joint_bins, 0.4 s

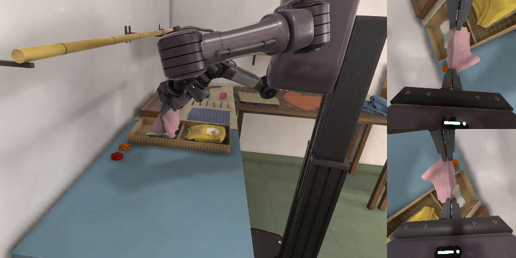R joints 8 23 -29 120 -44 -78 5, 483 -75 203, 59 9 -80, 79 -26 55, 2. L joints 75 39 -93 109 -50 -34 35, 516 30 204, 48 -30 -82, -79 26 -55, 2. Torso joints 826. Base. Camera 135 897 547, 25 -88 -40, -95 -30 6

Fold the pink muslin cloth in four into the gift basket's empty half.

143 164 120 124 142 165 116 0 122 109 128 118 140 99 138 1 128 128 128 128
